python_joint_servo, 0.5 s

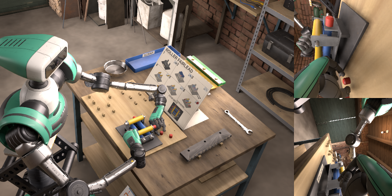R joints 50 24 -64 81 -53 59 52, 422 114 95, 19 77 -61, -73 53 44, 0, tips 21 44 80, 18 45 124, 6 44 75, -10 40 66, -23 39 59. L joints 42 31 -20 54 91 -91 -150, 560 242 30, 51 -45 -73, 65 76 0, 16, tips 15 -25 124, 15 -69 125, 7 -43 74, -10 -41 66, -22 -39 60. Torso joints 299. Base. Camera 497 -1088 1417, -2 75 -66, 99 9 8
right.servo_j([0.867, 0.417, -1.125, 1.412, -0.933, 1.021, 0.912])
right.gripper.move(0.000)
right.move_thumb(0.021, 0.044, 0.080)
right.move_index(0.018, 0.045, 0.124)
right.move_middle(0.006, 0.044, 0.075)
right.move_ring(-0.010, 0.040, 0.066)
right.move_little(-0.023, 0.039, 0.059)
left.servo_j([0.736, 0.541, -0.342, 0.950, 1.580, -1.589, -2.617])
left.gripper.move(0.016)
left.move_thumb(0.015, -0.025, 0.124)
left.move_index(0.015, -0.069, 0.125)
left.move_middle(0.007, -0.043, 0.074)
left.move_ring(-0.010, -0.041, 0.066)
left.move_little(-0.022, -0.039, 0.060)
torso.move(0.299)
base.move(0.000, 0.000, 0.000)

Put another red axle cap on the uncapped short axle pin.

right.servo_j([0.868, 0.408, -1.124, 1.409, -0.929, 1.021, 0.908])
right.move_thumb(0.022, 0.044, 0.080)
right.move_index(0.013, 0.069, 0.128)
left.servo_j([0.740, 0.536, -0.345, 0.940, 1.576, -1.586, -2.623])
left.gripper.move(0.010)
left.move_thumb(0.015, -0.029, 0.124)
left.move_index(0.015, -0.065, 0.125)
left.move_little(-0.021, -0.039, 0.060)
